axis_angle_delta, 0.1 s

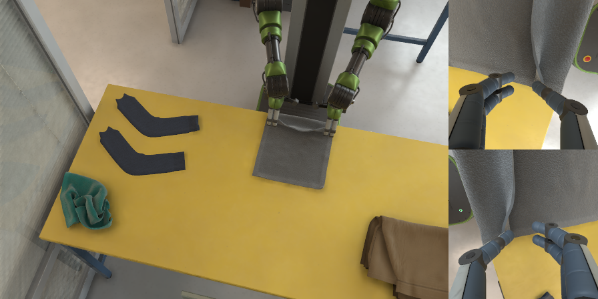R 473 -104 858, 27 0 -96, 96 -1 27, 27, tips 0 -23 146, 12 22 147, -12 21 146. L 473 118 858, 27 -1 -96, -96 0 -28, 27, tips 0 22 146, 12 -21 147, -12 -21 146. Base. Camera 1405 -36 2328, -45 -14 -88, -23 97 -3

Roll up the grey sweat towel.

right position: -0.6 0.0 1.1; rotation: 0.02 -1.00 0.00 7.7; gripper: 2.7; thumb: 0.0 0.0 0.0; index: 0.0 0.0 0.0; middle: 0.0 0.0 0.0
left position: -0.6 0.0 1.1; rotation: 0.02 -1.00 0.00 7.7; gripper: 2.6; thumb: 0.0 0.0 0.0; index: 0.0 0.0 0.0; middle: 0.0 0.0 0.0
base: 0.0 0.0 0.0
